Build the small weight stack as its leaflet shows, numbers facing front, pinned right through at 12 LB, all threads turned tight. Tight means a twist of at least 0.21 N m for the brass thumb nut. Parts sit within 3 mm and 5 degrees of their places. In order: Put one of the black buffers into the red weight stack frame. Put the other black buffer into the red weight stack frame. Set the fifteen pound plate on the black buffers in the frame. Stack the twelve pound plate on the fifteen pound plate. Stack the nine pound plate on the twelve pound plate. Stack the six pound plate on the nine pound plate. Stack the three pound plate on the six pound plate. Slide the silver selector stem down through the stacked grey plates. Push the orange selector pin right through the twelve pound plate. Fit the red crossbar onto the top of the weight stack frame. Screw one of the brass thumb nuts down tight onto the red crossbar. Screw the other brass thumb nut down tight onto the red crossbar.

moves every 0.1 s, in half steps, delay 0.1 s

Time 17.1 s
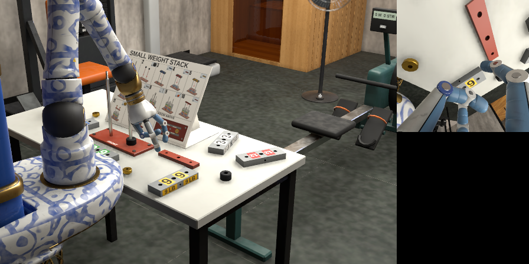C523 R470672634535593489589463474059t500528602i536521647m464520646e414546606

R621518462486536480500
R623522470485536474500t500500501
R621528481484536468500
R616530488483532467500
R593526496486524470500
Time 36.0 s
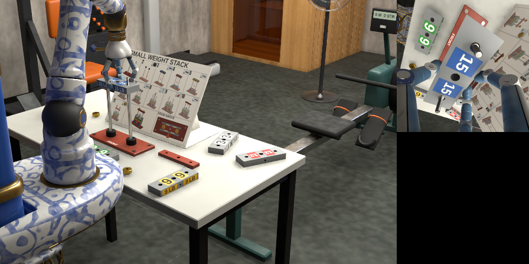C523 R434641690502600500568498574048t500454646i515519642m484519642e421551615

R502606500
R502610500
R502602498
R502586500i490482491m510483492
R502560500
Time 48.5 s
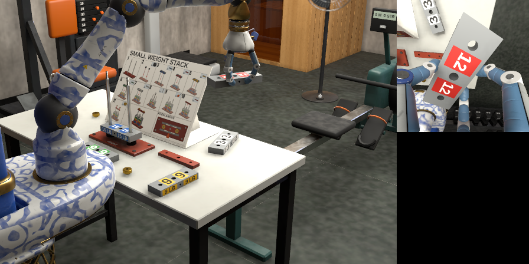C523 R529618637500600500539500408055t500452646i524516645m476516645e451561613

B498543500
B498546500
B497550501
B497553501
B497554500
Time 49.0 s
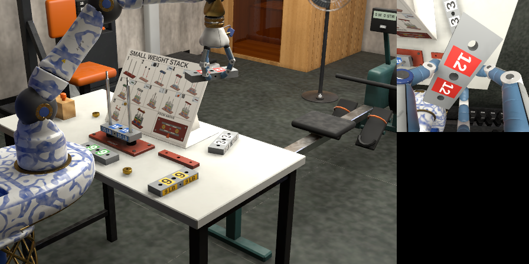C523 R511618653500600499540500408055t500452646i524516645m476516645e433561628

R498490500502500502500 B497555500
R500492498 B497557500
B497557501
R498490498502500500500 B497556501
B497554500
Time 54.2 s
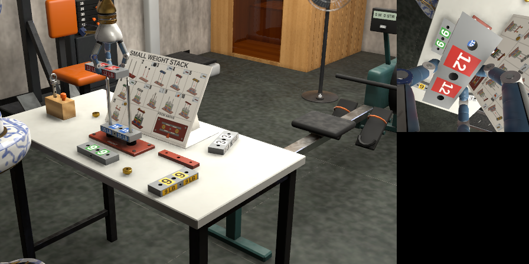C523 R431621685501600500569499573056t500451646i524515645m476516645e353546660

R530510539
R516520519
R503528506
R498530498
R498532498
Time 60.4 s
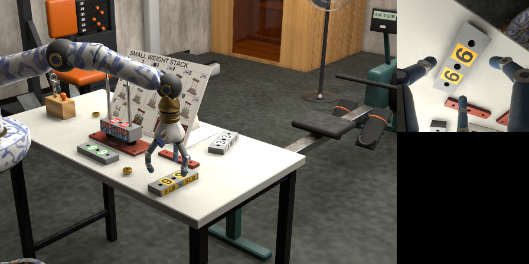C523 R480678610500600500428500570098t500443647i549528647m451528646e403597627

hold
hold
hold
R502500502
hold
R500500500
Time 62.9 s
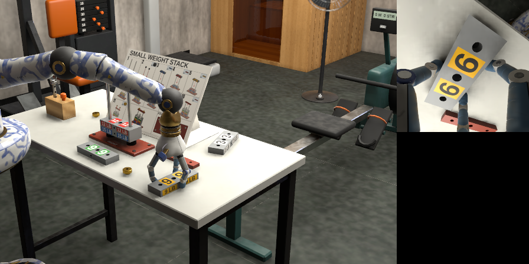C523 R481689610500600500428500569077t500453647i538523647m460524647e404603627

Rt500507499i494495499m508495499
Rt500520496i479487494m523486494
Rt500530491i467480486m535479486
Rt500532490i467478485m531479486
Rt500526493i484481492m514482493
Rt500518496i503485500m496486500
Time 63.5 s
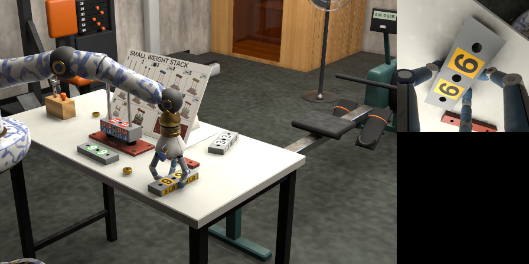C523 R480689610500600500428500569052t500456646i519521643m480521643e404602627

Rt500513498i513488502m488489502
Rt500509498i515491502m485492502
Rt500507499i515494502m485495502
Rt500513498i511493501m490493501
Rt500521495i494485496m506485496
Rt500531490i479477489m521477489
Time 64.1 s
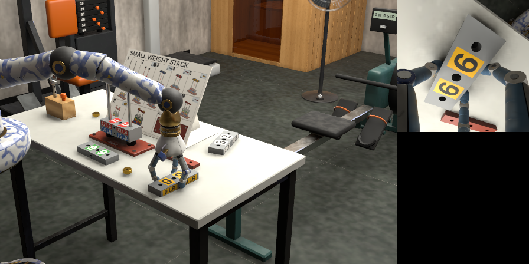C523 R480689610500600500428500569065t500455646i531521646m468521646e404603627

Rt500534489i476475487m524476487
R500494500t500534488i478476487
R497470505500502500500t500532490i480476488m520476489
R490440512500508500500m516476490
R470414532500524498500i485477489m513476490
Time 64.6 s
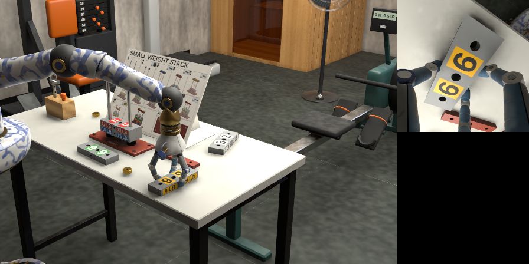C523 R480686611499600500429500570057t500455646i525519645m475520645e404601628

R449400553500538498500i486477490
R434402570500548500500i487477490m512476490
R427408575500554500500t500533489i488476490m511476491
R425414577500556502500e434406561
R425416577500556502500i489476491m510476491e430418560
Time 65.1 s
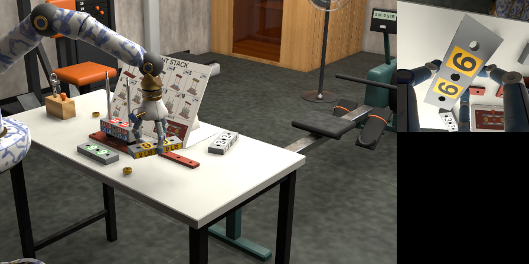C523 R465664627501600500462500593057t500454646i525518645m475519645e392573637

R426416579500556502500
R423414578498556502500i490476491m509475491
R425414577498556502500
R425416577498556502500i492476491m508475492
R425416577500556502500
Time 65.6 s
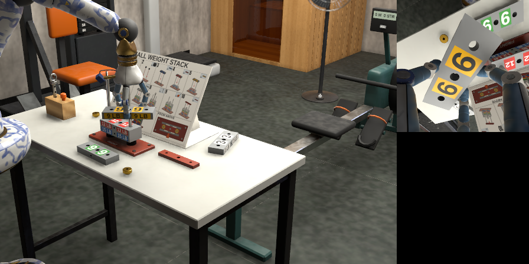C523 R443642651500600501520499598057t500453646i525517645m474518645e366551652

R425416577500554502500i493476492m507476492
R427416577498554502500
R432422572498552502500
R446436557500542502500
R461452540500530502500
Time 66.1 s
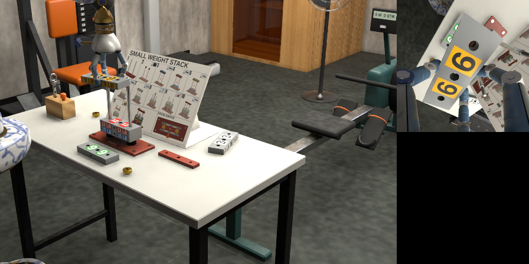C523 R427624669501600501560499580057t500453646i525517645m474517645e349544654

R479470520498516502500
hold
hold
hold
R498492500
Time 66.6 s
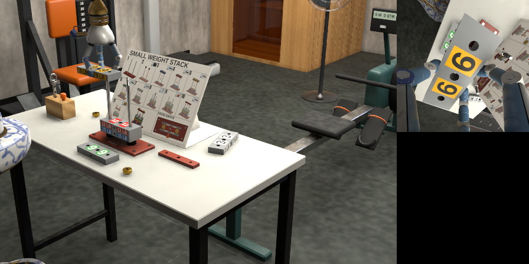C523 R423620673500600501568499574057t500453646i525517645m474517645e345543654

hold
R498492500
R496494501
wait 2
R500490498
hold
R509492513
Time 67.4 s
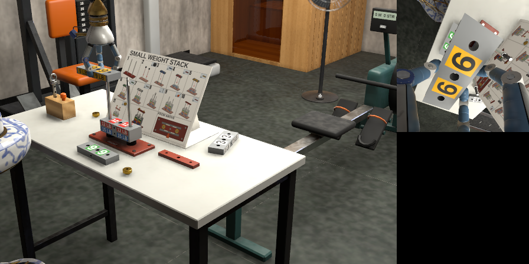C523 R423621673500600501568499574057t500453646i525517645m474517645e344543654

R526494538
R540496560500500502500
R548496568
R544500559
R530512541502502500500
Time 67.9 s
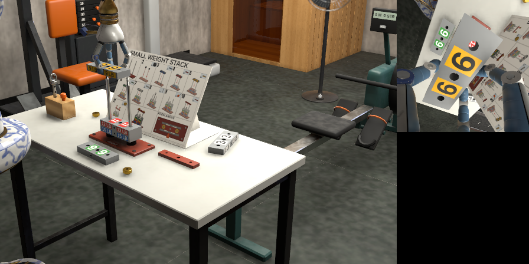C523 R431621684499600501568500574057t500452646i525517645m474517645e354546660

R514522522
R503528507
R500532500
R498534498
R498546498
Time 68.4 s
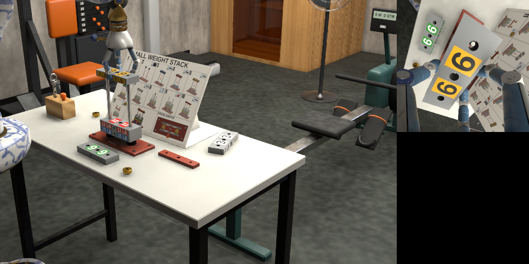C523 R435630690500600502568498573057t500452646i525517645m474517645e360549663

R498570498i494477493m506477493
R500612500t500535490i479485488m523485488
R502626498
R500608498
R502590500i487484491m513483491
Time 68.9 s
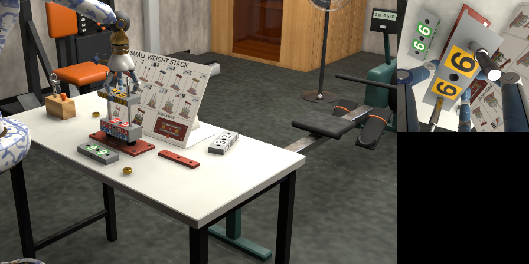C523 R435654690499600502569499573048t500453646i516518642m484519642e368555667

R502564502
R502540502m509484493
R502518502
R502502502
hold
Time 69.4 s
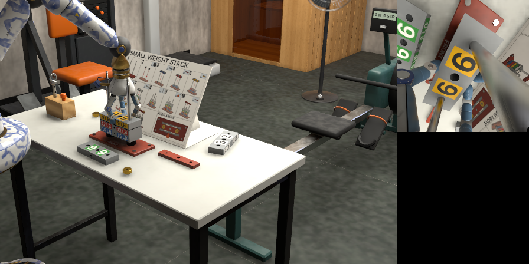C523 R435669690499600502569499573046t500453646i514518641m486518641e373558669

hold
R502498502500498498500t500518497i494493497m506493497
Rt500499500i499500500m501500500
Ri501500500m499500500
Rt500499500i502500500m498500500
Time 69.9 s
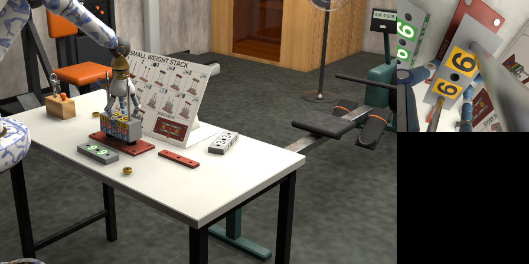C523 R435669690500600502568499573048t500451646i514519642m486519642e373558669

Rt500500499i503501500m497501500
Rt500499500i503501500m497501500
Rt500493500i515505503m485505503
Rt500487500i526508504m474508504
Rt500486500i528509504m472509504
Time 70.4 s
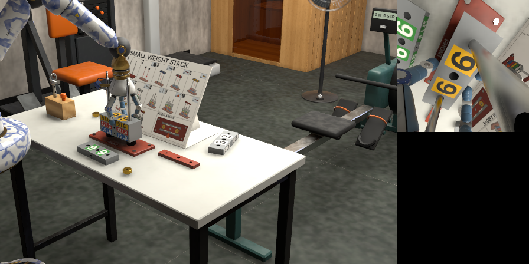C523 R436669690500600502568499573071t500442646i528523644m472523644e373558669

Rt500493500i520506502m480506502
R500498500t500500501i511503501m489503501
Rt500504500m495501500
Rt500505500m497500500
Rt500505500
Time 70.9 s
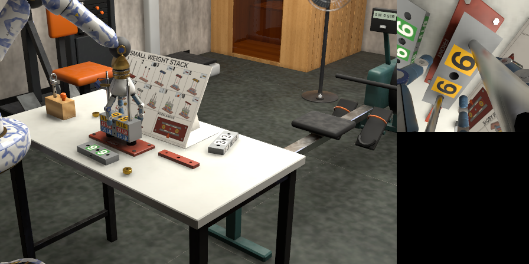C523 R436669690500600502568499573100t500438646i548529647m452529647e373558669

Rt500504500i501500500
hold
R500482500
R500454500
R500420498
R502392500498500500500
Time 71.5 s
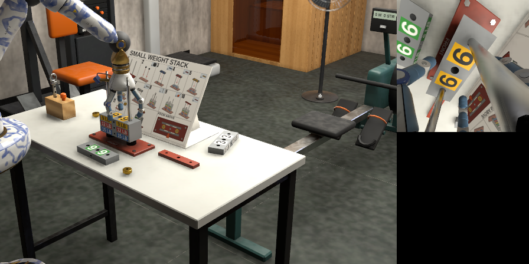C523 R436662690500600502568498573098t500442646i549529647m451528647e371557669

R500378500
R500374500
R503376495498506500500
R508386490498516500500
R518436476498538502500
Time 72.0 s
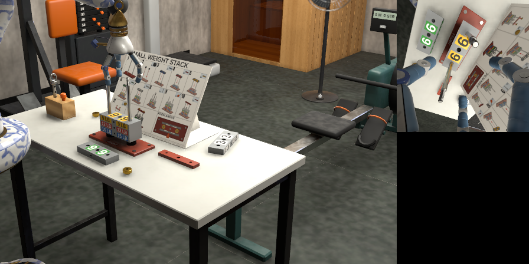C523 R436630690501600501570499571098t500443646i549529647m451528647e361550664

R530516456498566502500
R536570442498582502500
R531578441500586500500
R520562445500588498500
R507546450500588498500
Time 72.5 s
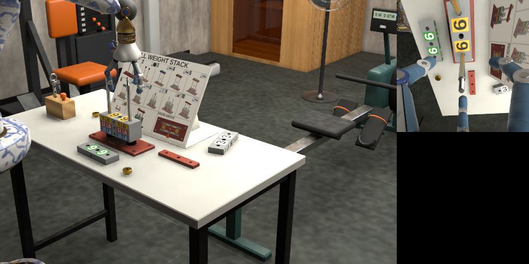C523 R443638677499600500599501512098t500443646i549529647m451528647e366552664

R494528456500586498500
R482512461500586500500
R476502462498588500500
R477500464498588500500
R475504464498588500500
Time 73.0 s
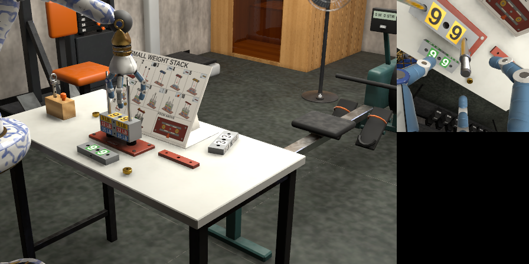C523 R439643664500600500570500429098t500443646i549529647m451528647e363551664

R469512467500586500500
R466526472500586500500
R461540477498588500500
R455556486498588500500
R448572492498586500500
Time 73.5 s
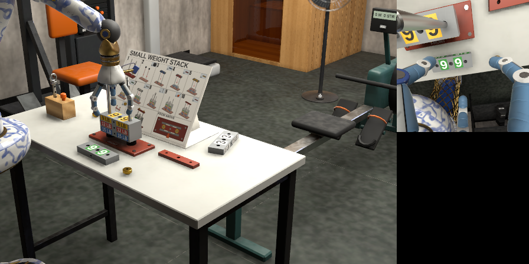C523 R429652657500600500495500400098t500443646i549529647m451528647e359549665

R444586496500584500500
R443598503500578500500
R448590504498566500500
R460570506498548500500
R474542503500530500500
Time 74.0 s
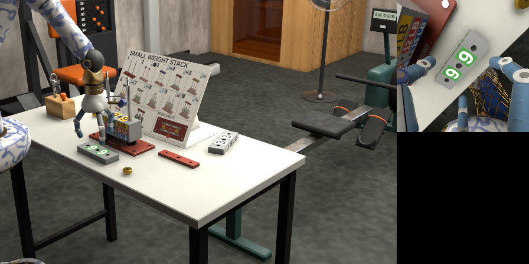C523 R416675658500600500435499424098t500443646i549529647m451528647e363553673

R488516502
hold
R500500500
hold
R500510500
R498526502500500498500
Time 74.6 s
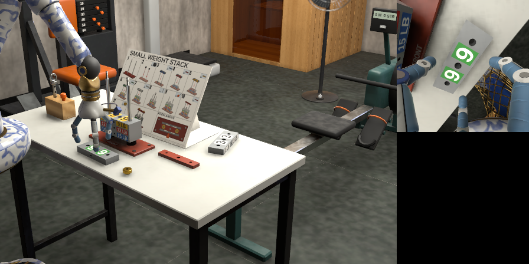C523 R414678658500600500431500428098t500443646i549529647m451528647e364554673

R498536500
R498534500
R500530500
R500528500
R500522500
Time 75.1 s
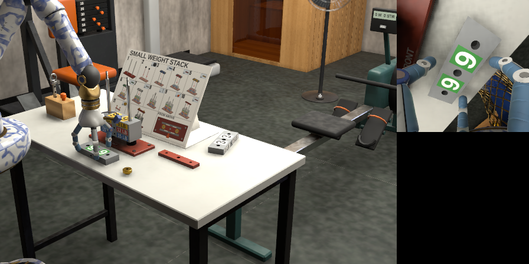C523 R414686658500600500431500428098t500443646i549529647m451528647e369557674

hold
hold
hold
R500500500t500505500i496497500m505497500
Rt500511500i491494500m510494500
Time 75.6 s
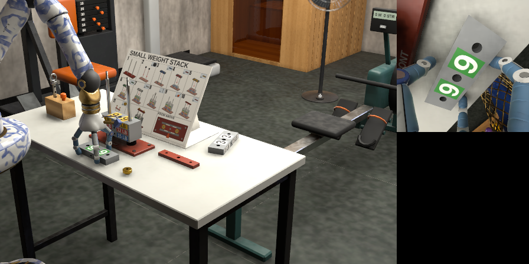C523 R414689658500600500431500428098t500443646i549528647m451528647e371559674

Rt500511500i490494500m510494500
Rt500508500i490494500m510494500
Ri496498500m504497500
Rt500499500i502501500m504497500
Rt500511498i487492497m513492497
Rt500523495i473483491m526484491
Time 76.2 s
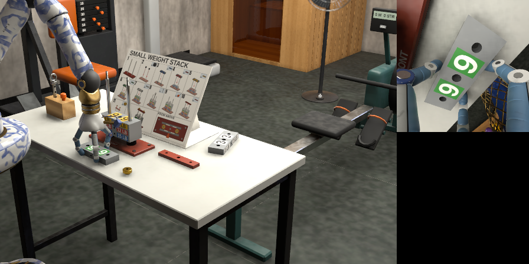C523 R414689658500600500431500428076t500453646i540524647m462523647e371559674

Rt500532490i463477483m535478483
Rt500530491i474479488m525479488
Rt500527493i489481494m511481494
Rt500520496i504484500m496484500
Rt500515498i510487502m490487502
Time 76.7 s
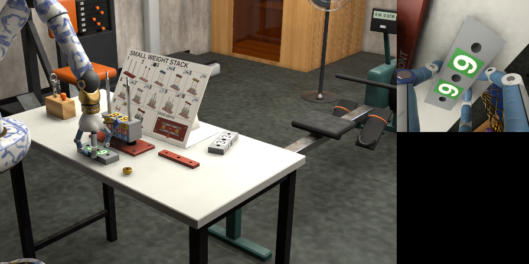C523 R414689658501600500431500428053t500456646i521521643m480521643e371559674

Rt500512499i510491502m489490502
Rt500511499i511493502m489493502
Rt500522495i505486499m495486499
Rt500532491i490478493m510478493
Rt500539485i480473486m520473486
Rt500539485m519473487
R500484502500496500500t500535488i483473487m517473488
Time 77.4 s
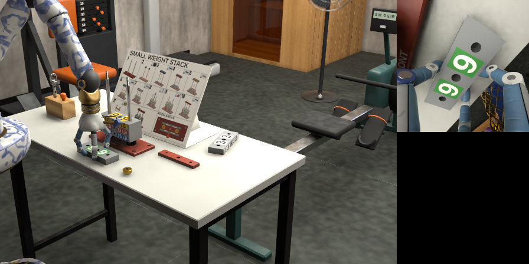C523 R414689658501600500431500428056t500456646i524520645m476520645e371559674

R500456502500492500500i484473488m516473488
R500430502500472500500
R500418502502444500500i486473489m514473489
R502410502502424500500
R504414501500414500500i487473489m513473489
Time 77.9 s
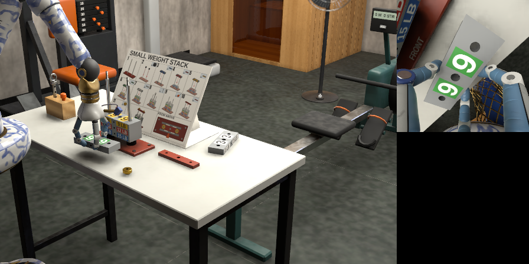C523 R414678659500600500449500414056t500455647i524519645m476519645e363553671

R505426503500412500500i488473489m512473489
R505434507500412500500
R509434513502412500500i489473489m510472489
R509436515502412500500
R509436517502412500500
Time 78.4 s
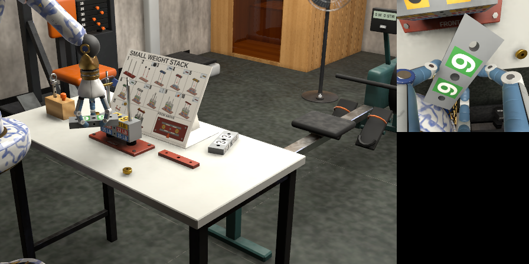C523 R415659660500600500528500404056t500454647i525518645m476518645e351546662

R510436519502412500500
R510436519502414502500
R511438516502414502500i490474490m510473490
R512436518502412500500
R510436519500412500500
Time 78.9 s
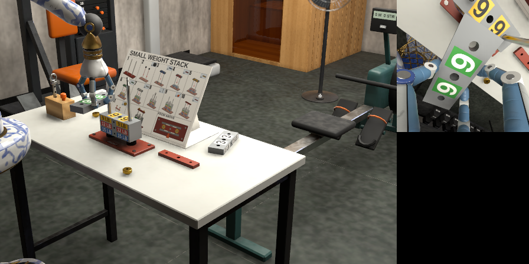C523 R418642666501600500593500464056t500453647i525517645m475517645e345543656

R510436519500414502500
R512438518500414502500
R510438519502414502500
R509440517500414502500
R509446515500426502500
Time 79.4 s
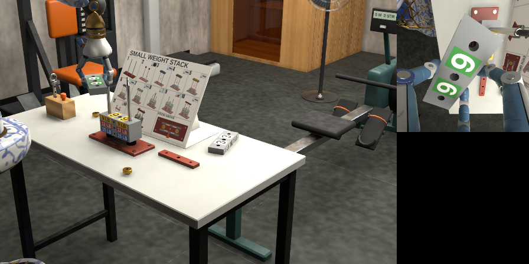C523 R421627671501600500590499543056t500453647i525517645m475517645e344543655

R507458513500444502500
R502470508500464500500
hold
R500490500
hold
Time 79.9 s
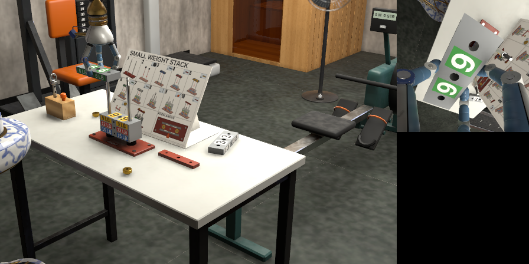C523 R422620673501600501568499573056t500453647i525517645m475517645e343543655

hold
R514494522498500502500
R533496547
R545498567
R546498569
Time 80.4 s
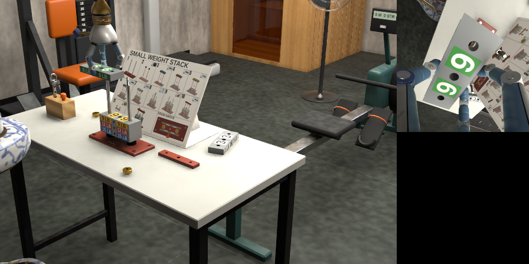C523 R428621679500600500568500573056t500452647i525517645m475517645e351545661

R537506554
R526516538
R512522518
R503528504
R500532498
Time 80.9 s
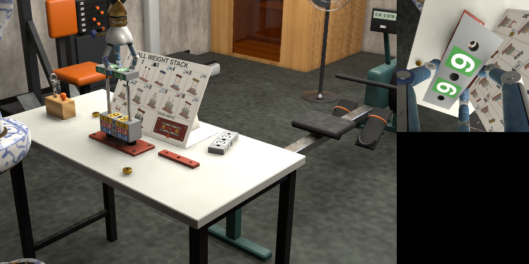C523 R435626690500600500568500573056t500452647i525517645m475517645e358549666

R498534498498502500500
R498542498
R498566498
R498610498i475483485m525482485
R502624498
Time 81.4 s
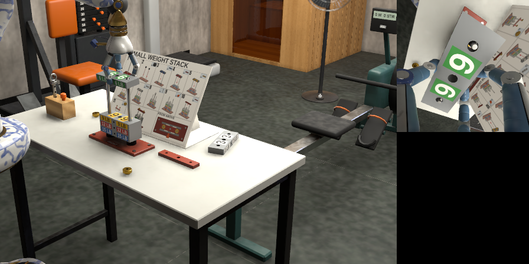C523 R435636691500600500568500573054t500452646i523516644m477516644e361551668

R500592498502500498500
R502570500i486482490m514481489
R502548502i489482491m512482490
R502526502
R502508502
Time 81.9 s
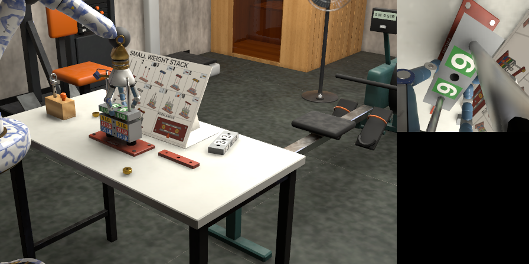C523 R435663690500600500569501573044t500453646i511518641m489518641e369557672

hold
hold
R503500504t500520496i494492496m507492496
Rt500500499i499500500m501500500
Rt500499500i501500500m499500500
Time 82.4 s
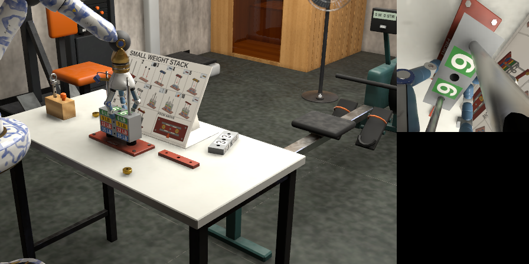C523 R435664690500600499569501573045t500452646i511518641m489518641e370557673

R502500502t500499500i502501500m498501500
Rt500500501i503501500m497501500
Rt500499500i503501500m497501500
Rt500494500i516505504m484505504
Rt500487499i528509505m472508505
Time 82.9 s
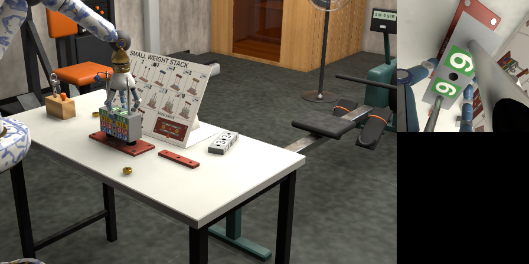C523 R436664691500600500569500573054t500447647i516520642m484520642e370557673

Rt500485500i530509505m470509505
Rt500492500i522506502m478506502
Rt500500501i512503500m488503500
Rt500505500i506501500m494501500
R500494500t500505500
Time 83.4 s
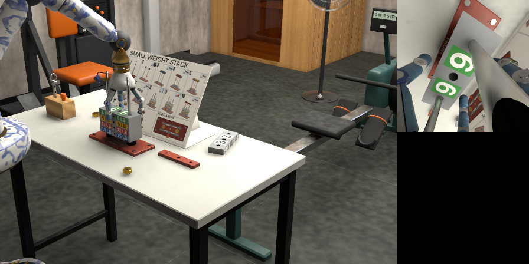C523 R436664691500600500569500573101t500436647i547528646m453528646e370557673

R500474500t500505499
R500448500t500504500i501500500m499500500
R500422500t500504500
R500404500t500502500
R500394500t500501500
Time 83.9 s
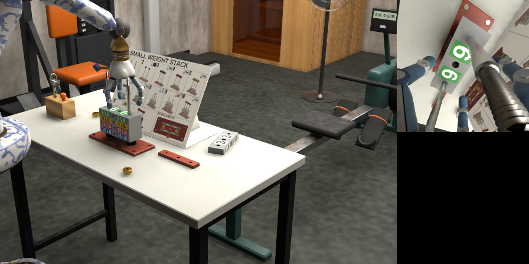C523 R436648691500600500569500573098t500443646i549528647m451528647e364553670

R500390500
R500394500
R500402500
R500422500
R500446500
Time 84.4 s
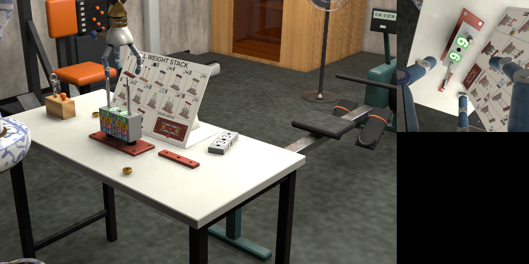C523 R436623691501600500569500573098t500443646i549528647m451528647e359549666

R500472500
hold
hold
hold
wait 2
B500496500
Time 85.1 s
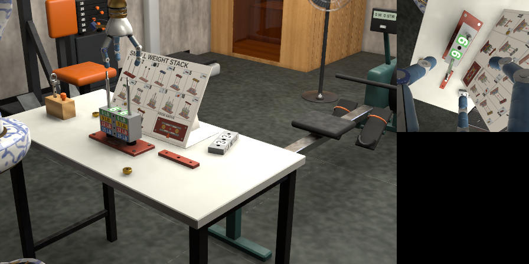C523 R436618691500600500569500573098t500443646i549528647m451528647e358549666

B501487500
B502478500
B503469500
B504461500
B505455500
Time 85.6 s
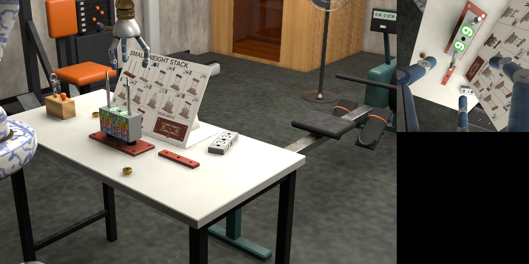C523 R446618683500600500568500573098t500443646i549528647m451528647e369549658

B505450499
B505445499
B506442500
B506442500
B506443499
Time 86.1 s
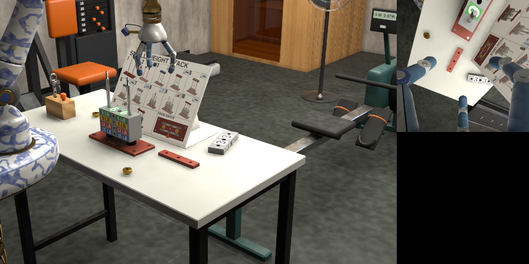C523 R468618666500600500569500573098t500443646i549528647m451528647e388549644

B505444499
B505448500
B505453500
B504460500
B503468500
